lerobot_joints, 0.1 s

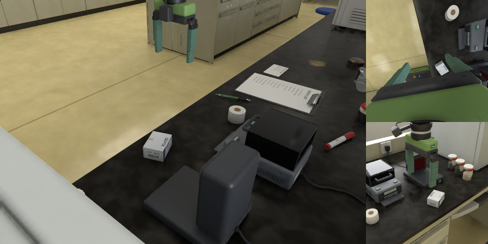R joints 24 250 0 -90 -24, 753 -316 243, 0 0 -100, 0 -100 0, 110. Torso joints 799. Camera 135 -824 548, 66 49 -57, 62 -79 3
{"j1.pos": 24.2, "j2.pos": 250.4, "j3.pos": 0.0, "j4.pos": -89.9, "j5.pos": -24.2, "grip.pos": 100, "t1.pos": 798.6}

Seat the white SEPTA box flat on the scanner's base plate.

{"j1.pos": 24.2, "j2.pos": 250.4, "j3.pos": 0.0, "j4.pos": -89.9, "j5.pos": -24.2, "grip.pos": 100, "t1.pos": 798.6}
